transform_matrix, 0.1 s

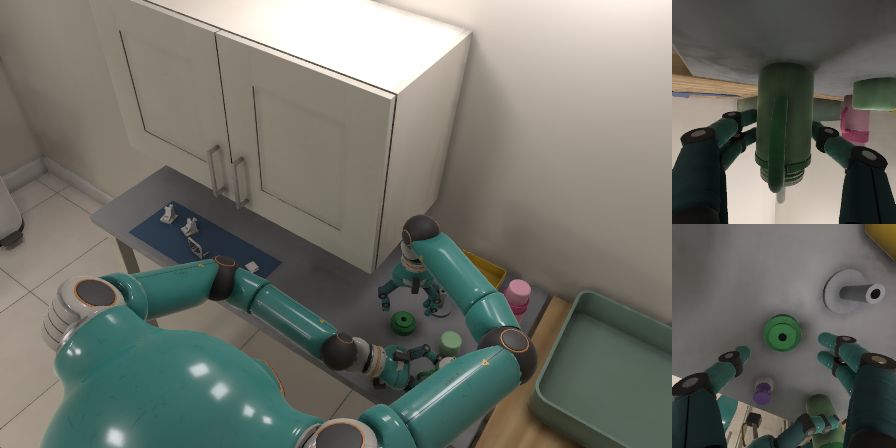R 551 -136 74, 0 -1 -100, 50 -87 0, 75, tips 0 -46 145, 12 45 147, -12 46 147. L 433 -279 61, 43 -84 -33, 89 46 1, 50, tips 0 34 145, 12 -34 146, -12 -32 146. Base. Camera -194 -353 1063, 63 34 -70, 51 -86 3
right matrix: 0.866 0.500 0.000 0.551 0.500 -0.866 -0.006 -0.136 -0.003 0.005 -1.000 0.074; gripper: 0.075; thumb: 0.000 -0.046 0.145; index: 0.012 0.045 0.147; middle: -0.012 0.046 0.147
left matrix: -0.144 0.889 0.434 0.433 0.302 0.457 -0.836 -0.279 -0.942 0.010 -0.334 0.061; gripper: 0.050; thumb: 0.000 0.034 0.145; index: 0.012 -0.034 0.146; middle: -0.012 -0.032 0.146
base: 0.000 0.000 0.000

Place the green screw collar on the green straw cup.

right matrix: 0.866 0.500 0.001 0.551 0.500 -0.866 -0.005 -0.136 -0.002 0.005 -1.000 0.070; index: 0.012 0.046 0.147
left matrix: -0.143 0.889 0.434 0.433 0.301 0.457 -0.837 -0.279 -0.943 0.011 -0.333 0.061; gripper: 0.035; thumb: 0.000 0.004 0.135; index: 0.012 -0.008 0.139; middle: -0.012 -0.008 0.139
